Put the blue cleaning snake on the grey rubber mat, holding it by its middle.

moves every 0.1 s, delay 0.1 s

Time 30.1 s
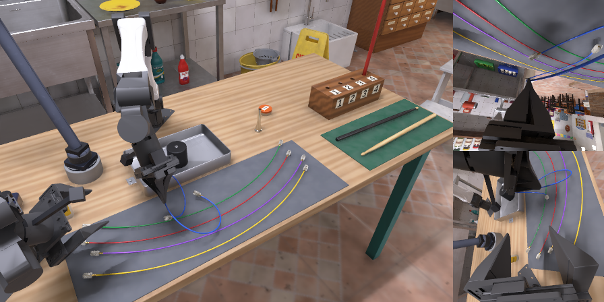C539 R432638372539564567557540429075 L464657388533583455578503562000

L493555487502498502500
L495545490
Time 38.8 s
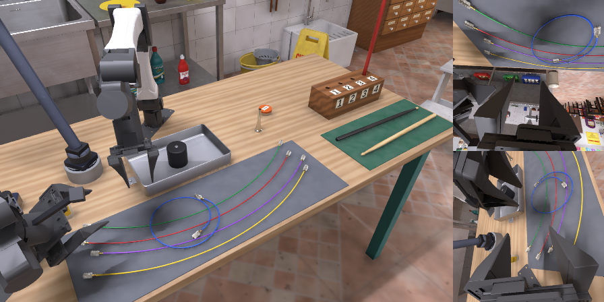C539 R432638372539564567557540429075 L453638394516584448595502532050

hold
hold
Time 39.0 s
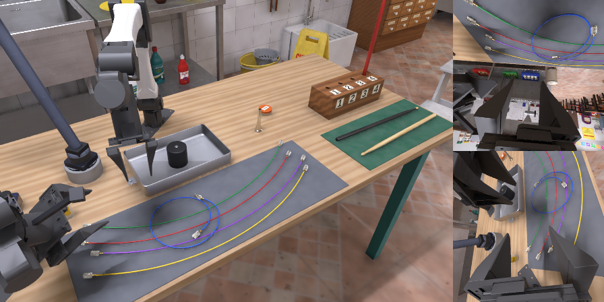C539 R432638372539564567557540429075 L453638395517584448594502533050

hold
hold
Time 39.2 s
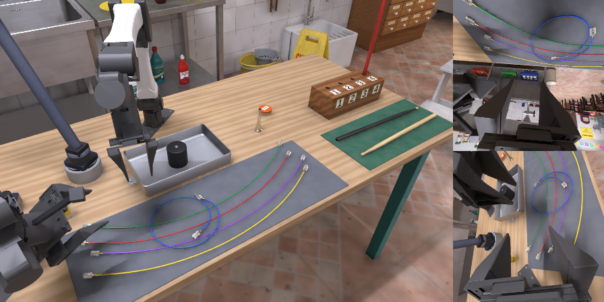C539 R432638372539564567557540429075 L453638395517584448594501534050

hold
hold
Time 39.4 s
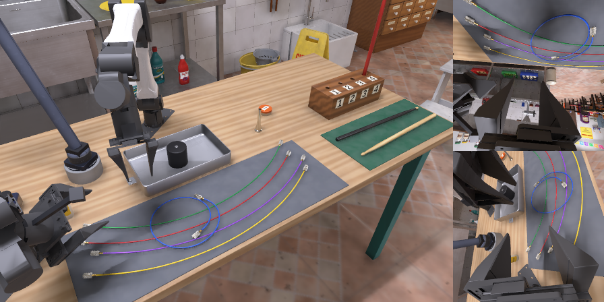C539 R432638372539564567557540429075 L453638395518583448594501534050

hold
hold
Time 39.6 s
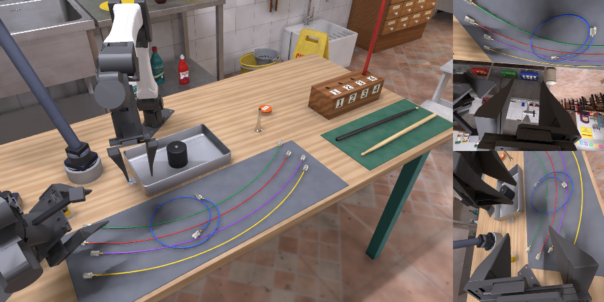C539 R432638372539564567557540429075 L453638395518583448594501534050

hold
hold
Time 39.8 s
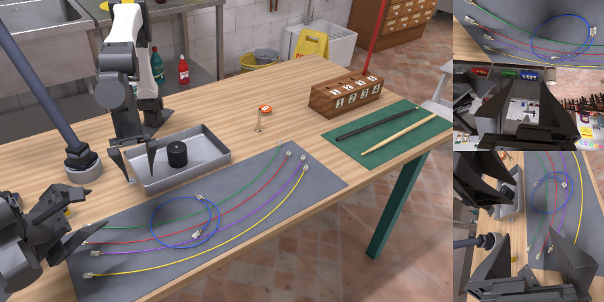C539 R432638372539564567557540429075 L453638395518583448594501534050

done
